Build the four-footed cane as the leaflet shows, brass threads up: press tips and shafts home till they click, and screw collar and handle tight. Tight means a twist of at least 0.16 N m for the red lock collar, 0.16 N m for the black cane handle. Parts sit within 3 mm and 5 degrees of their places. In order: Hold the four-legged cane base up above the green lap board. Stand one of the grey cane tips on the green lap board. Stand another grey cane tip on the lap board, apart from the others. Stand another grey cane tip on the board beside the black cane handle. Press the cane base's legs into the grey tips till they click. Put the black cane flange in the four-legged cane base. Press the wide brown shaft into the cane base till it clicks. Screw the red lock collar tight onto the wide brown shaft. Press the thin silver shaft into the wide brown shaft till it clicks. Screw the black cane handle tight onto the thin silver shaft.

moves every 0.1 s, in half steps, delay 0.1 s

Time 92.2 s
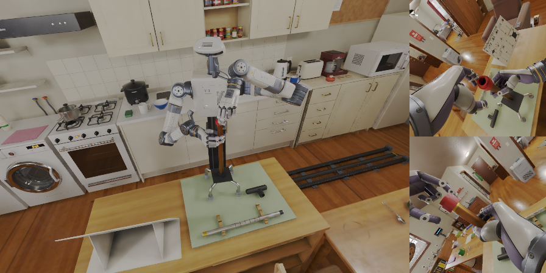C536 R513635433600501492492498400000t518545622i522556621m505555619r489541564l478539560e420688506 L514611434500600499547501588049t515484625i523416626m506423625r490460561l478461556e601600461

L421502497i500510499r500500502
L453504458i500504500m501507500r500500502
L511502435i500501500m501502500r500500502l501500501
L558502436i500499500r500500502
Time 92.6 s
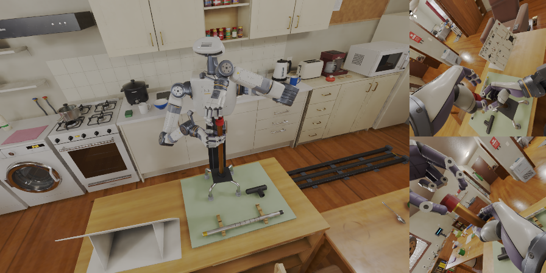C536 R512635433600501492492498400000t518545622i522557621m505556620r489541564l478539560e420688506 L501611432500600500548500588044t515483625i524424625m506423625r490460564l478460558e589597457

L584502466m500499500r500500502e568512526
R500514498 L586502497t490494500l500501501e571510531
L546502534t489488499
L494502562t497497499
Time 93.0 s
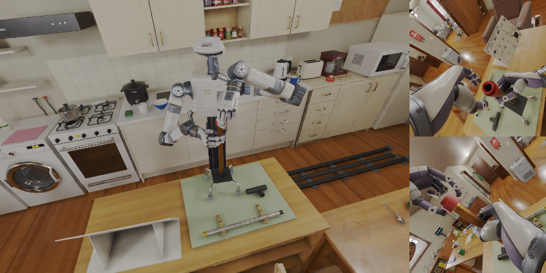C536 R513636433600501492492498400000t518545622i522558621m505556620r489541564l478539560e420688506 L516611428500600500547501588046t516484625i524423625m506423625r490460566l479461559e600600460

L440502557t499500500
L411502537
Ri499491496 L421502497i501510500
L456502457t501500500i500503500m501507499
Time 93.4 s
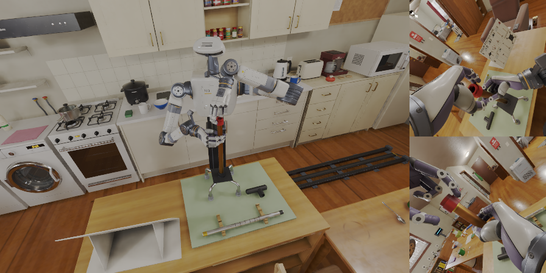C536 R512636433600501492492498400000t518545622i522557621m505556620r489541564l478539560e420688506 L504611437500600499548501588047t514483624i524422625m506420626r490460566l478461559e594598459

Ri499492497r500500502 L511502435
L558502436m500501500
L585502464e568514526
L587502495e573512531
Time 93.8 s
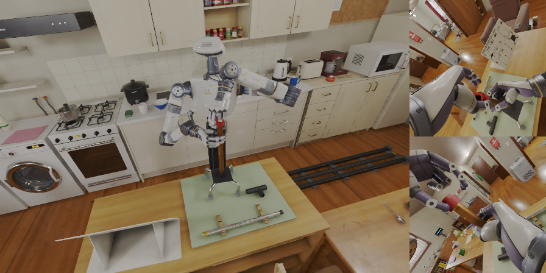C536 R513635433600501492492498400000t518546621i523559622m505557620r489542564l478539560e420688506 L507611427500600500548500588053t526492625i523424625m506424625r490460566l478461559e592599457

L544502535t490489499
L494502562t497497500
L442502558t500499500
L411502535t501501500i501503500
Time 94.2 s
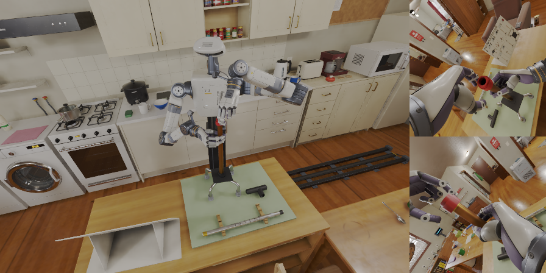C536 R513636433600501492492498400000t518545622i522557621m505556619r489542563l478539560e420688506 L514611434499600499547501588047t514482624i522416626m506424625r490460566l478461559e601600461

Ri499493497 L419504496i502510500
L453504458m501507499
Ri499492497r500500502 L511502435i500501500m500502499
L558502436i500499500
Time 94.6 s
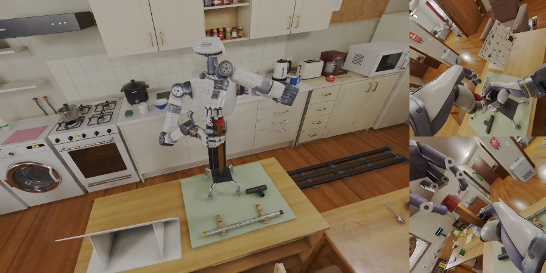C536 R513636433600501492492498400000t518545622i523558621m505556620r489542564l478539560e420688506 L501611432500600500548500588044t515483624i524424626m506424625r490460566l478461559e589597457

L585500464m500499500e566512525
L587502495i500499500
L546502536t490489500
L492502562t498497500
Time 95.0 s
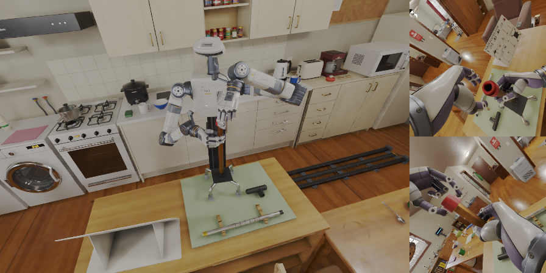C536 R513636433600501492492498400000t518546622i523559622m505556620r489542563l478539560e420688506 L516611428500600500547501588046t515485624i524423625m506423625r490460566l478461559e600600461

L440502557t500499500
L411502535t502501500
Ri499493497 L421504497i501510500
L455502458m501508499
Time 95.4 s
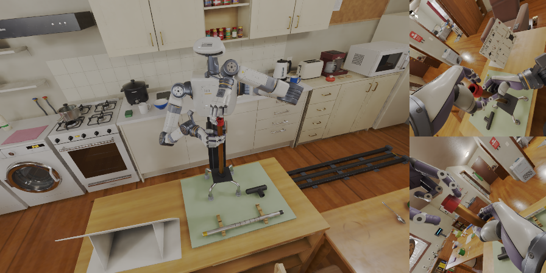C536 R513636433600501492492499400000t518546622i523558621m505556620r489542563l478539560e420689506 L504612437500600499548501588047t515483624i524422626m506420626r490460566l478461559e595597459

Ri499492497r500500501 L511502435i500501500m500502500
L558502434i500499500
L583502463
L587504491e571512531
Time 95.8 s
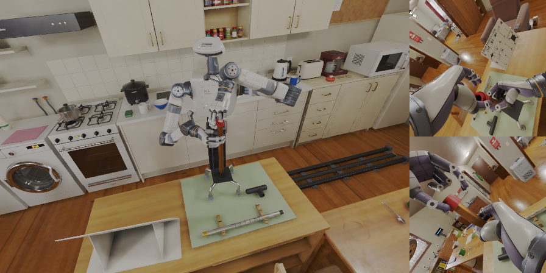C536 R513636433600501492492498400000t518547621i523560622m505557620r489543563l478539560e420688506 L507611427500600500548500588054t526492625i524424626m506423625r490460566l478461559e593599458

L556504503t490489500
Lt497497500
Lt500499500
L496500497
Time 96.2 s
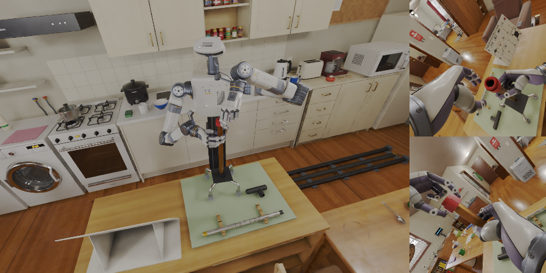C536 R513636433600501492492498400000t518546621i523558622m505556620r489543563l478539560e420688506 L517612427500600499548501588044t514482625i524423626m506423625r490460566l478461559e603600462

L500500502t501501500
L490500531
L472502558
L440502555
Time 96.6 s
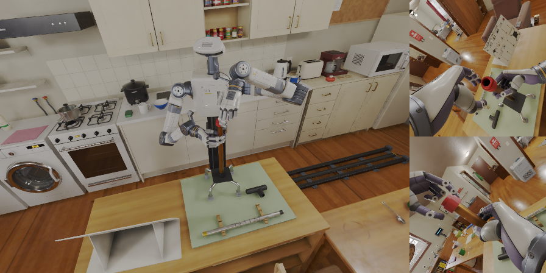C536 R513636433600501492492498400000t518546621i523558622m505556619r489543563l478539560e420688506 L516612431500600499548501588045t515483624i524423626m506423625r490460566l478461559e602600462

L413502536
Ri499494497m500494496 L421504497i501510499
Ri499493497 L453504458m501508499
L511502435i500501500m500502500
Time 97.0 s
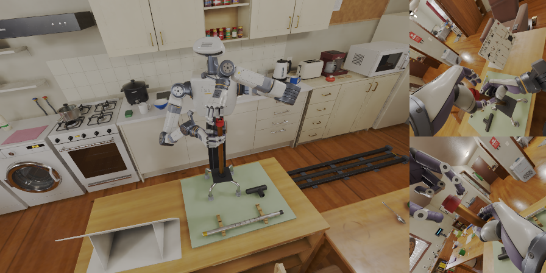C536 R513636433600501492492499400000t518546621i523558621m505556619r489543563l478539560e420688506 L501612435500600499547500588045t515483625i524424625m506422626r490460566l478461559e591597458

L560502434
Rm500492495 L585500464m500499500
L587502495e569512530
L544504537t491490499e546500523
